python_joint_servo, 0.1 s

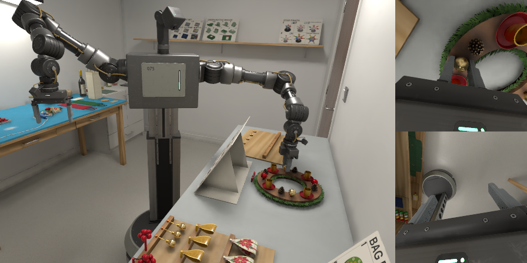R joints -13 129 5 133 -56 20 146, 344 -452 314, 0 0 -100, 0 -100 0, 110. L joints 68 79 -94 93 -64 -6 8, 369 596 50, 0 1 -100, 100 -8 0, 28. Torso joints 836. Base. Camera 1397 -43 645, -92 16 -35, 16 99 3
right.servo_j([-0.222, 2.245, 0.091, 2.322, -0.976, 0.350, 2.540])
right.gripper.move(0.110)
left.servo_j([1.178, 1.385, -1.647, 1.620, -1.111, -0.098, 0.134])
left.gripper.move(0.028)
torso.move(0.836)
base.move(0.000, 0.000, 0.000)

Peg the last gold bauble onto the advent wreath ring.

left.servo_j([1.178, 1.380, -1.648, 1.611, -1.114, -0.090, 0.130])
left.gripper.move(0.041)
